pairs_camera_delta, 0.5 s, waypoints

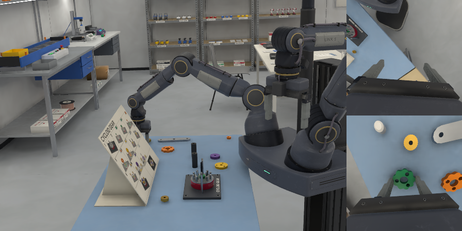R -160 144 2142, 5 96 29, 99 -1 -15, 61. L 317 11 1248, 5 95 29, 64 20 -74, 110. Base. Camera 775, -5 -95 -29

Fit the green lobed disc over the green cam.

R: position x=+9 y=-109 z=-61 rotation rx=+0.0 ry=-1.9 rz=-0.4 grip=-3 | L: position x=+0 y=+0 z=+0 | base forward=+0 left=+0 turn_left=+0.0
